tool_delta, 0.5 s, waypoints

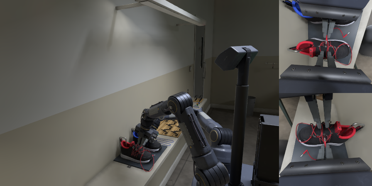R -1 634 1192, -55 69 -47, -82 -34 45, 4. L -20 594 1126, -28 94 20, 82 34 -45, 12. Base. Camera 719, -1 23 97, 100 4 0

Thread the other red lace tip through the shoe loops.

R513500508501501500496 L501500517500500500500 B500500500
